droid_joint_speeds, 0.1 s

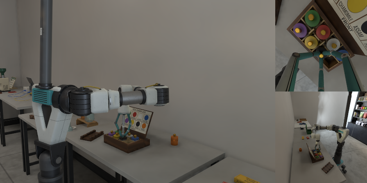R joints 95 36 -96 97 -86 86 -37, 498 -72 84, -6 1 -100, 15 -99 -2, 12, tips 0 -11 199, 10 6 199, -12 7 199. Torso joints 310. Base. Camera -657 -987 610, 81 56 -16, 57 -82 1

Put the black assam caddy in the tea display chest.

[0.00, 0.00, 0.00, 0.00, 0.00, 0.00, 0.00, 0.92, 0.000, -0.026, 0.008, 0.032, 0.024, 0.010, -0.034, 0.025, 0.010, 0.000, 0.000, 0.000, 0.00]
